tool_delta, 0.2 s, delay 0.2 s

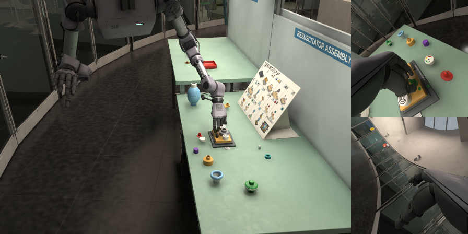R -396 444 1039, -1 65 -76, 40 -69 -60, 96, tips 15 -12 123, 26 105 124, 5 106 125, -16 106 122, -40 102 103. L 204 854 1539, 0 100 0, -1 0 100, 24, tips 15 -27 125, 22 -66 125, 5 -66 126, -11 -40 66, -27 -38 60. Base. Camera 916, -1 45 89, 100 2 0

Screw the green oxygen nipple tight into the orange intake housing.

R500500500 L500500513500500500499t500500500i500500501m500500500r500500500l500500500 B500500500
